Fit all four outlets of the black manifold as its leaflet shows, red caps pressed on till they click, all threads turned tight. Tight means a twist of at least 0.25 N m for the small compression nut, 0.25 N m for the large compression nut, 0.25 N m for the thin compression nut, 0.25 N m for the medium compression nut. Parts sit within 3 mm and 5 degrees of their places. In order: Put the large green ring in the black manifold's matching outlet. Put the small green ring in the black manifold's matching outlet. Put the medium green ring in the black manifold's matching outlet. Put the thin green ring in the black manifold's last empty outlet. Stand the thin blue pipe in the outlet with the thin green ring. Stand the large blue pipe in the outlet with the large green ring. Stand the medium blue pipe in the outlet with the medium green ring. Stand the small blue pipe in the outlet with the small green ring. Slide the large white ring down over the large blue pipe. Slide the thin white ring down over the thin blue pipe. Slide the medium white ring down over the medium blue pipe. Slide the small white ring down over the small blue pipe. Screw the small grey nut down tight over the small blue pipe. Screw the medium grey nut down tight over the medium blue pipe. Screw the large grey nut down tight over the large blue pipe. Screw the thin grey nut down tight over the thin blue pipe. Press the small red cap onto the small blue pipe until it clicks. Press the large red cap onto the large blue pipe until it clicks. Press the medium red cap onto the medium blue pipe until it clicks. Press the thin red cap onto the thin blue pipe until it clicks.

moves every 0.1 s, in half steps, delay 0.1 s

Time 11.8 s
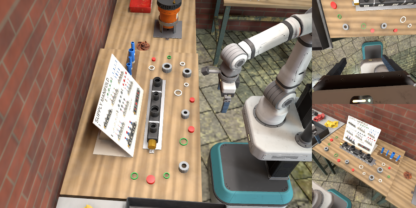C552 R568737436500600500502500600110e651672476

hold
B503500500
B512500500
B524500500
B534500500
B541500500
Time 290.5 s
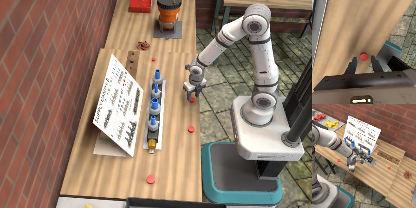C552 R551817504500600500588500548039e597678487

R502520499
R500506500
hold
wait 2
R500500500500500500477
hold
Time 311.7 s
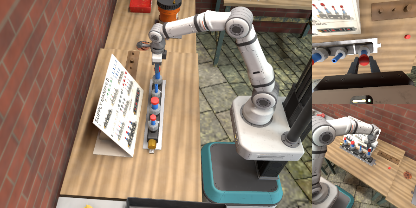C552 R503780522500600500506500600031e583685492

R500520500
R500522500
R502522499
R502526499
R500532500
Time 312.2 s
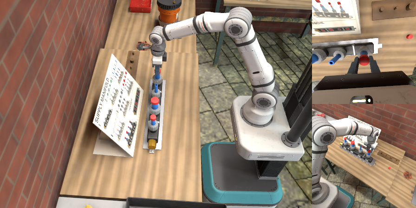C552 R503784522499600500506500600031e582686493

R500532500
hold
hold
hold
R500516500499500496510
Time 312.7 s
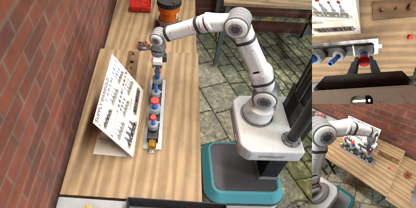C552 R503785522499600500506500600031e582686493

R500508500
R500506500
R502502499
R500478500
R500460506
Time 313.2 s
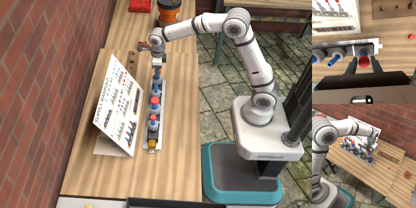C552 R503786522501600500506500600041e581686493

R497464536
R494482572
R493508593
R492526597
R494536597
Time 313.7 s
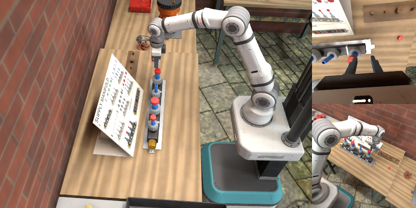C552 R502780534501600499506501600041e580688498

R493540599
R492540597502502499500
R494542595
R494546595
R495552592
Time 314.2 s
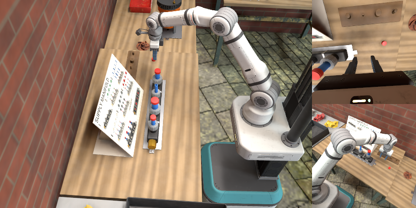C552 R500790560501600500507500600041e572699513

R495560584
R494566574
R496568557
R499566537500500500500
R501550518
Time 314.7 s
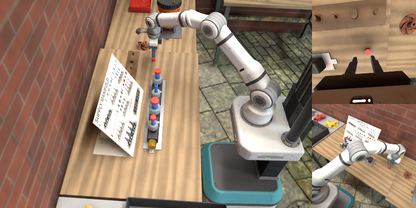C552 R498806581501600500507500600041e566715527

R500534508
R501516502
hold
hold
hold
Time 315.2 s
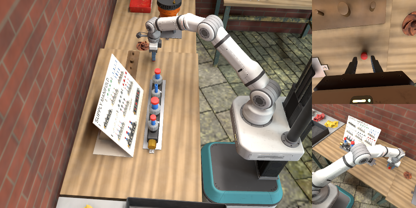C552 R498814583501600499507500600041e564720530

hold
R498512501500500500494
R494526502
R496530501
R498522501
hold
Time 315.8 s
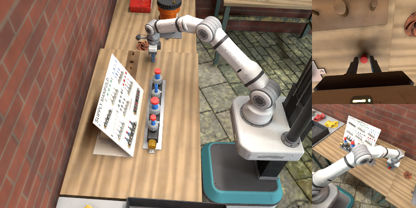C552 R498819584501600499507500600035e563722530

R500504500
hold
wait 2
R500498500500500500478
hold
hold
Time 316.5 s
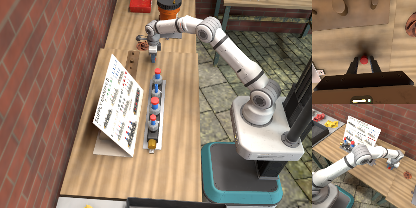C552 R498820584501600500507500600030e563723531

hold
hold
hold
R499488496
R496468491
R485450473
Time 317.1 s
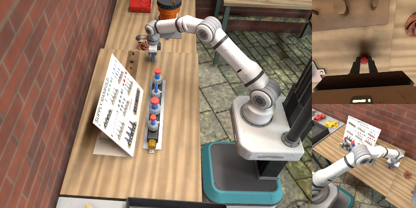C552 R497818583501600500507500600022e563723530

R468446446
R454448425
R447454415
R448458412
R450460410
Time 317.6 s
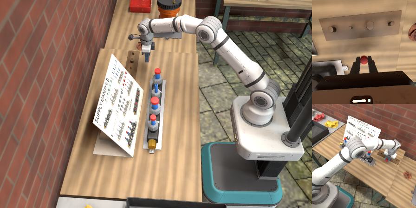C552 R487805566501600500507500600022e561716521

R458458408
R465456406
R479456404
R493454401
R507454401
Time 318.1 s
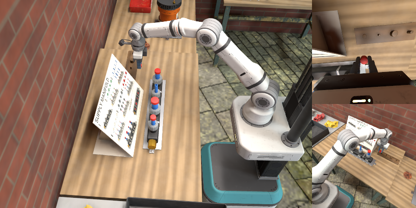C552 R479794541501600500507500600022e559709508

R521454404500500500500
R534456407
R547458409
R554458412
R557460415
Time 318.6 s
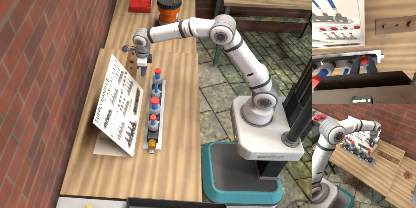C552 R487783516501600500507500600022e569695494

R554464420500500500500
R549472427
R537486445
R524504465
R510512483
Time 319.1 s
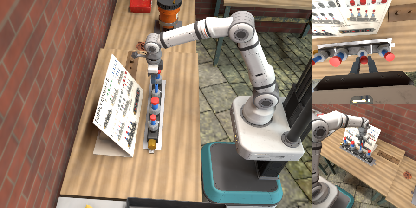C552 R499776498501600501507499600022e583684483

hold
R500502500
hold
hold
hold
R508508500
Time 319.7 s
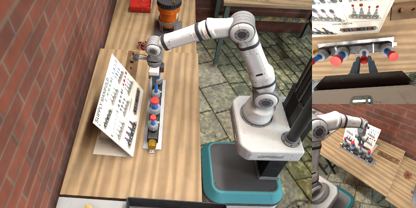C552 R500778497501600500507500600022e584683483

R513516501
R510518499
R504516499
R502516499
R502518499
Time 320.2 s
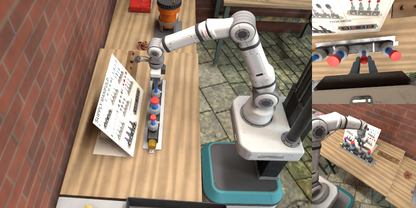C552 R502781497501600500507500600022e584683483

R500522500
R500522500
R500526500
R500532500
R500532500
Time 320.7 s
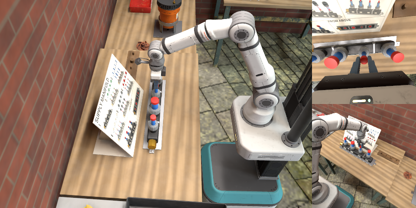C552 R502784497500600500507500600022e583684483

hold
hold
hold
R500514500499500498540
R500506500499500498540
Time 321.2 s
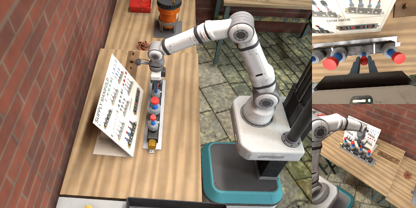C552 R502785497500600500507500600022e582684483

R500500500500500500540
R502488499500500500536
R500478500
R498462501
R506436500
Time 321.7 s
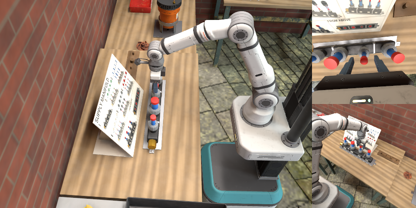C552 R501783497501600500507500600066e583684483

R516420500
R531418498
R547426496500500500500
R553442497
R551458497
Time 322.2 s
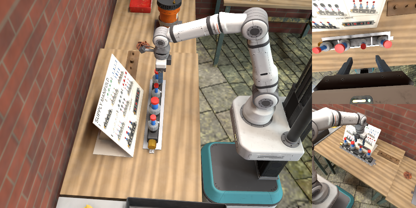C552 R509764496501600500507500600070e594678481

R537474499
R524484498
R512492499
hold
hold
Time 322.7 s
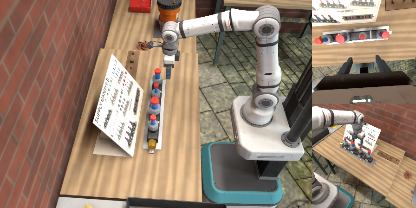C552 R517758496501600500507500600070e604675480

hold
hold
hold
hold
hold
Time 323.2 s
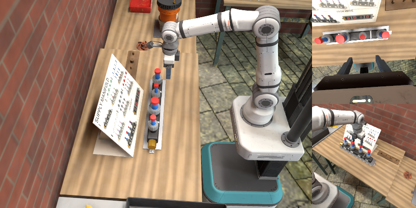C552 R516758496501600500507500600070e604675480

hold
hold
hold
hold
hold
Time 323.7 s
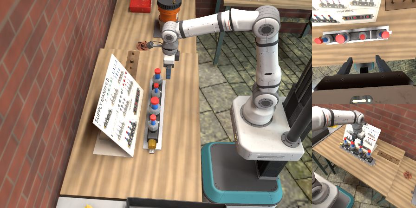C552 R516758496501600500507500600070e604675480

done
